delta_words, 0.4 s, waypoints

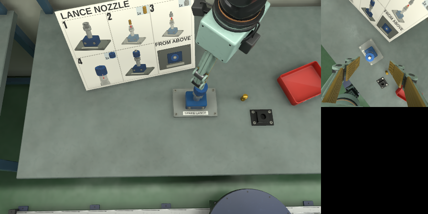R 141 637 308, 0 100 0, 65 0 76, 100. Camera 894, 0 96 30, 100 0 0

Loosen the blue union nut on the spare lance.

R left 14 down 87 near 16 cw 1 close 40
